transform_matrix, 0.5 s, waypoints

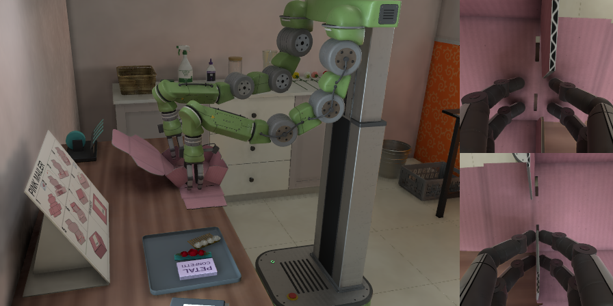R 583 -82 849, -16 0 -99, 2 100 0, 0, tips 19 -7 147, 18 9 147, -18 8 147, -18 -7 147. L 557 126 818, 1 0 -100, 1 100 0, 30, tips 18 23 147, 18 -23 146, -18 -23 146, -18 23 147. Base. Camera 783 1514 1475, -23 -90 -36, -97 24 2
right matrix: -0.986 0.020 -0.164 0.583 0.020 1.000 0.005 -0.082 0.164 0.002 -0.986 0.849; gripper: 0.000; thumb: 0.019 -0.007 0.147; index: 0.018 0.009 0.147; middle: -0.018 0.008 0.147; ring: -0.018 -0.007 0.147
left matrix: -1.000 0.013 0.008 0.557 0.013 1.000 -0.002 0.126 -0.008 -0.002 -1.000 0.818; gripper: 0.030; thumb: 0.018 0.023 0.147; index: 0.018 -0.023 0.146; middle: -0.018 -0.023 0.146; ring: -0.018 0.023 0.147
base: 0.000 0.000 0.000

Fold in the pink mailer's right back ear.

right matrix: -0.999 0.021 -0.047 0.568 0.021 1.000 -0.001 -0.081 0.047 -0.002 -0.999 0.825; thumb: 0.019 0.009 0.140; index: 0.018 -0.011 0.136; middle: -0.018 -0.015 0.136; ring: -0.018 0.012 0.136
left matrix: -1.000 0.017 -0.001 0.551 0.017 1.000 0.004 0.128 0.001 0.004 -1.000 0.799; gripper: 0.036; thumb: 0.018 0.026 0.148; index: 0.018 -0.026 0.149; ring: -0.018 0.024 0.147
